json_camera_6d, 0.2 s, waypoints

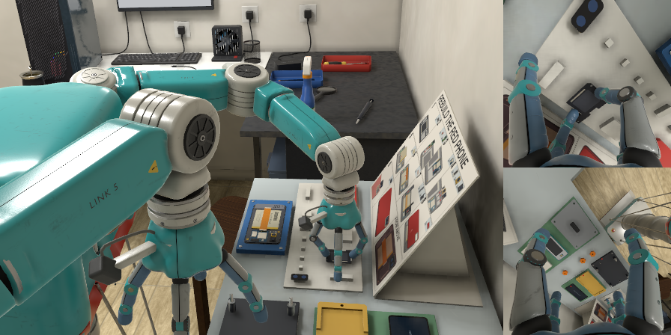R -63 157 589, 5 89 45, 2 -45 89, 126, tips 0 -73 123, 72 0 123, 0 72 123, -72 0 123. L 175 172 1114, 6 89 45, -99 -1 16, 38, tips 0 24 122, 86 0 117, 0 -28 123, -89 0 115. Base. Camera 687, -5 -89 -45
{"right": {"position": [-0.063, 0.157, 0.589], "rotation": [-0.999, 0.031, 0.042, 0.023, -0.451, 0.892], "gripper": 0.126, "thumb": [0.000, -0.073, 0.123], "index": [0.072, 0.000, 0.123], "middle": [0.000, 0.072, 0.123], "ring": [-0.072, 0.000, 0.123]}, "left": {"position": [0.175, 0.172, 1.114], "rotation": [-0.149, 0.451, -0.880, -0.987, -0.014, 0.160], "gripper": 0.038, "thumb": [0.000, 0.024, 0.122], "index": [0.086, 0.000, 0.117], "middle": [0.000, -0.028, 0.123], "ring": [-0.089, 0.000, 0.115]}, "base": [0.000, 0.000, 0.000]}

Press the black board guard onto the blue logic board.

{"right": {"position": [-0.064, 0.157, 0.589], "rotation": [-0.999, 0.032, 0.042, 0.023, -0.451, 0.892], "gripper": 0.126, "thumb": [0.000, -0.073, 0.123], "index": [0.072, 0.000, 0.123], "middle": [0.000, 0.072, 0.123], "ring": [-0.072, 0.000, 0.123]}, "left": {"position": [0.174, 0.171, 1.114], "rotation": [-0.149, 0.451, -0.880, -0.987, -0.017, 0.159], "gripper": 0.021, "thumb": [0.000, 0.024, 0.123], "index": [0.084, 0.000, 0.118], "middle": [0.000, -0.022, 0.121], "ring": [-0.085, 0.000, 0.117]}, "base": [0.000, 0.000, 0.000]}
